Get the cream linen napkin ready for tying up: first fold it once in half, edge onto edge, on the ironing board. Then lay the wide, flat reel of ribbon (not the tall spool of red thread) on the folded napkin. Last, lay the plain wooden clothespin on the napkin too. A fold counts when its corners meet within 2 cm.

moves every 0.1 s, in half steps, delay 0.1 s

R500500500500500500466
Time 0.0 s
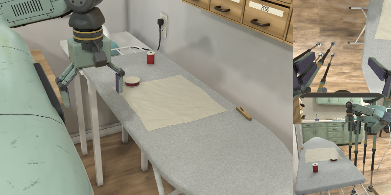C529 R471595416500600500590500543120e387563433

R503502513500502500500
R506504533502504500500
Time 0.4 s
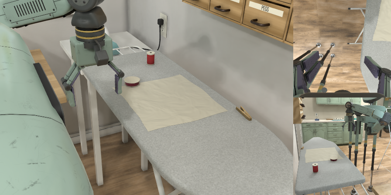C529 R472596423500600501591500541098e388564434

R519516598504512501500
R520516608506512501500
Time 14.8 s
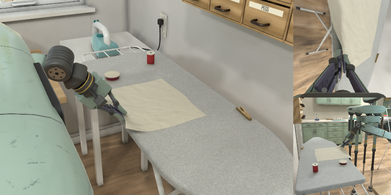C529 R483628451558577529569436534002e361605434

R500500500
hold
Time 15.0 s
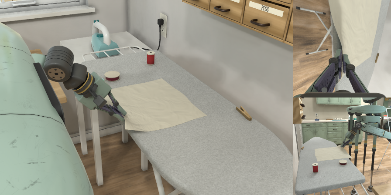C529 R483628451558577529569436534002e361605434

hold
hold
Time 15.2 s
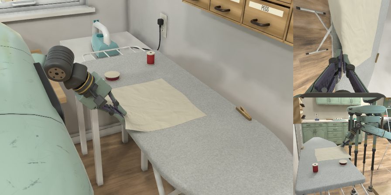C529 R483628451558577529569436534002e361605434

R507490506492500515500
R516480510487500528500
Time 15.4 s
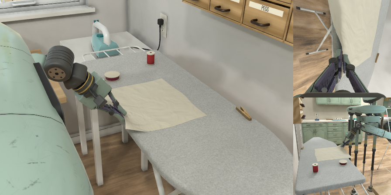C529 R484627452555579527571439535002e363603435

R526474511483500535500
R530474512483500535500
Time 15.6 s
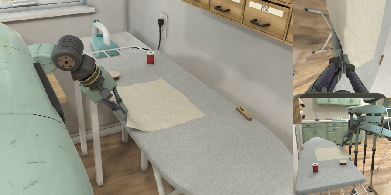C529 R486625453545587522578450538002e371595438

R533476515483500535500
R537478518483500533500
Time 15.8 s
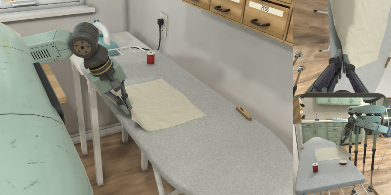C529 R489622454534593516583463541002e381588441

R542478521485500535500
R544478521485500533500
